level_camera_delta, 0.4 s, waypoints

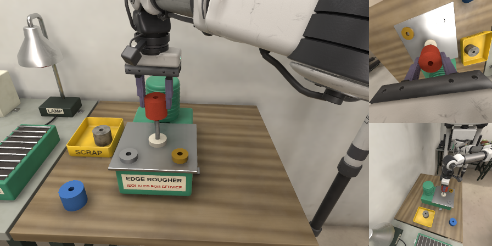R -61 264 487, 0 100 0, -99 0 11, 49. Base. Camera 480, 1 55 84, 100 -2 0

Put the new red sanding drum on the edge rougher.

R500518499500500500498 B500500500
